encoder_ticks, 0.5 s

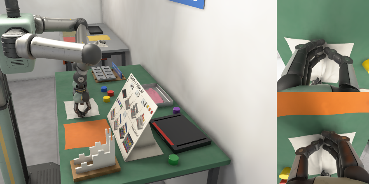R joints 88 28 -121 123 -64 -17 1, 344 -124 837, -3 0 -100, -100 -1 3, 0, tips 0 -7 142, 23 6 146, 0 11 146, -23 5 145. L joints 87 20 -119 118 -64 -13 6, 349 76 836, -5 0 -100, 100 1 -5, 0, tips 0 12 141, 23 -4 143, 0 -5 145, -23 5 143. Torso joints 787. Base. Camera 274 -1506 1617, 26 87 -43, 96 -28 1
3044,2366,675,3449,1324,1851,2060,0,0,-7,142,23,6,146,0,11,146,-23,5,145,3040,2272,696,3389,1321,1897,2112,0,0,12,141,23,-4,143,0,-5,145,-23,5,143,787,0,0,2048

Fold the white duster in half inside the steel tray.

3044,2366,675,3447,1325,1850,2059,0,0,-6,142,23,6,145,0,9,145,-23,4,145,3040,2272,697,3384,1321,1900,2108,0,0,13,143,23,-6,145,0,2,145,-23,4,145,786,0,0,2048
